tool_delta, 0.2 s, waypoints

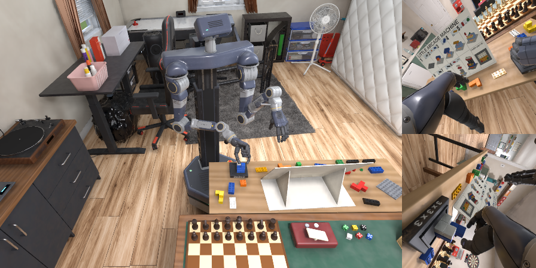R 182 927 866, -6 35 -93, 100 2 -6, 15, tips 15 25 124, 16 68 125, 7 43 70, -10 40 61, -22 40 55. L 379 859 1009, 0 100 0, -23 0 97, 96, tips 15 12 123, 21 -106 124, 4 -106 125, -13 -107 122, -28 -104 102. Base. Camera 1021, -3 64 77, 100 5 0

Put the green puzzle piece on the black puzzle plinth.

R483500494500500500501t500500500i499500500m500500503r500500502l501500502 L500500500 B500500500
